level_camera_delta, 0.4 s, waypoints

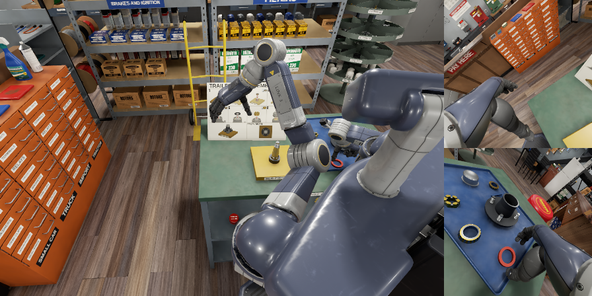R 535 753 729, 0 100 0, 91 0 41, 64, tips 15 8 125, 24 86 126, 6 86 125, -10 40 66, -22 39 59. L 25 438 630, 8 99 7, 100 -8 -2, 96, tips 15 12 123, 21 -106 124, 4 -106 125, -13 -107 122, -28 -104 102. Base. Camera 813, -1 69 73, 100 2 0

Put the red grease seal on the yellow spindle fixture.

R502534501t500500500i500500500m500500500r500500500l501500501 L500500500500500500500 B500500500
